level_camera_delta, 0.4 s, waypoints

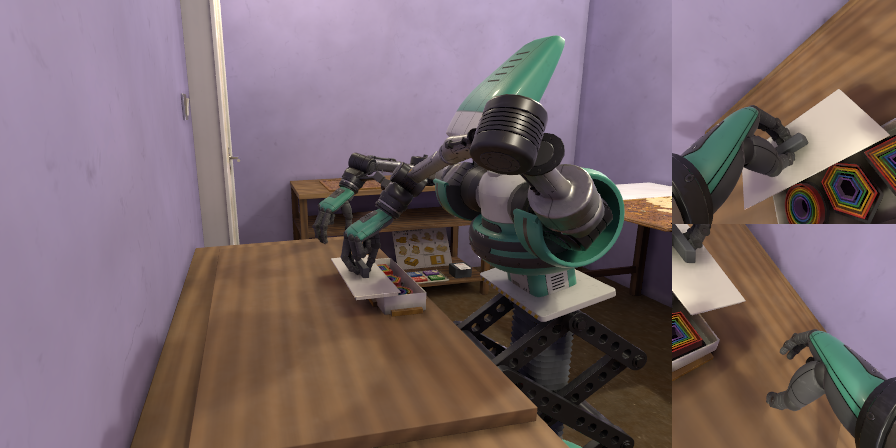R -11 354 1264, -2 100 0, -83 -2 -56, 64, tips 15 7 124, 24 86 125, 6 86 125, -10 41 66, -22 39 60. L 48 352 998, 0 100 -1, 98 0 20, 11, tips 15 -32 124, 24 -58 126, 7 -58 125, -10 -43 56, -22 -42 51. Base. Camera 1282, -1 24 97, 100 3 0

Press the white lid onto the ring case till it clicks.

R515499537501486500501t500500500i500499500m500500500r500500500l500500500 L529502534501499499489t503480493i498511496m499509496r500500500l500500500 B500500500
